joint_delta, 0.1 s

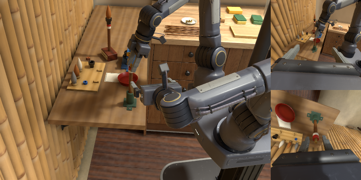R joints -26 8 -5 109 -26 54 22, 433 -138 205, 31 4 -95, -15 99 0, 43. L joints 17 9 7 97 49 84 72, 420 151 325, 5 -94 -33, -100 -5 -1, 110. Torso joints 501. Base. Camera 611 853 860, -16 -77 -61, -99 17 4

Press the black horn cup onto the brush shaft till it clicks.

R500497500500501503499500 B500500500
